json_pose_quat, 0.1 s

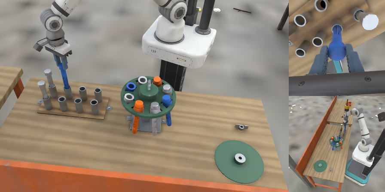R 547 -333 218, -1 0 -100, -16 -99 0, 30. Base. Camera 1255 348 992, -65 -25 -72, -41 91 4
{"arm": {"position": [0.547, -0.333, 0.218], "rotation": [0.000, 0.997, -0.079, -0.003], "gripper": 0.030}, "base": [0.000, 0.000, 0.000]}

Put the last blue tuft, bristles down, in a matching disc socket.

{"arm": {"position": [0.546, -0.330, 0.272], "rotation": [0.000, 0.997, -0.079, -0.004], "gripper": 0.020}}
